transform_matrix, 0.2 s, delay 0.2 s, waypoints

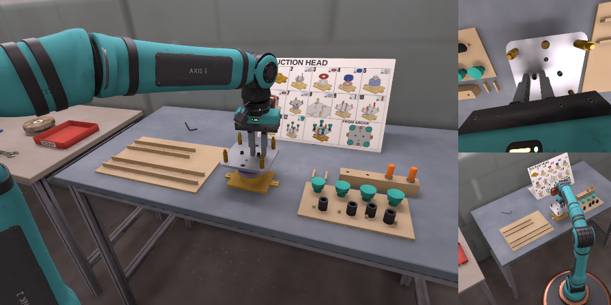R 623 -112 925, 0 0 -100, -30 95 0, 20. Camera 60 -453 1315, 68 53 -51, 58 -81 -8
matrix: -0.953 -0.302 -0.002 0.623 -0.302 0.953 -0.003 -0.112 0.003 -0.002 -1.000 0.925; gripper: 0.020

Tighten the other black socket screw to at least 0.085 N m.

matrix: -0.241 -0.971 0.001 0.623 -0.971 0.241 0.000 -0.112 0.000 -0.001 -1.000 0.925
